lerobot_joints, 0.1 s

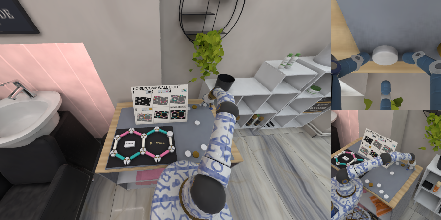R joints 32 71 17 47 -4 38 -87, 751 -275 32, 48 -1 -88, 44 87 23, 62, tips 0 -39 146, 34 20 146, -34 20 147. Torso joints 504. Base. Head -4 47. Camera 19 145 748, 68 -5 -73, -7 -100 0
{"j1.pos": 32.2, "j2.pos": 70.6, "j3.pos": 17.2, "j4.pos": 47.3, "j5.pos": -4.4, "j6.pos": 37.6, "j7.pos": -87.1, "grip.pos": 43, "thumb_x.pos": 0.0, "thumb_y.pos": -38.9, "thumb_z.pos": 146.5, "index_x.pos": 33.7, "index_y.pos": 19.7, "index_z.pos": 146.4, "middle_x.pos": -33.5, "middle_y.pos": 19.6, "middle_z.pos": 146.9, "t1.pos": 504.2, "forward.pos": 0.0, "left.pos": 0.0, "turn_left.pos": 0.0, "pan.pos": -4.1, "tilt.pos": 47.2}

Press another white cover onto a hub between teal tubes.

{"j1.pos": 32.2, "j2.pos": 70.8, "j3.pos": 17.2, "j4.pos": 46.9, "j5.pos": -4.4, "j6.pos": 37.7, "j7.pos": -87.1, "grip.pos": 43, "thumb_x.pos": 0.0, "thumb_y.pos": -37.3, "thumb_z.pos": 146.4, "index_x.pos": 33.3, "index_y.pos": 19.2, "index_z.pos": 147.2, "middle_x.pos": -32.1, "middle_y.pos": 18.7, "middle_z.pos": 146.4, "t1.pos": 504.2, "forward.pos": 0.0, "left.pos": 0.1, "turn_left.pos": 0.0, "pan.pos": -4.2, "tilt.pos": 47.1}
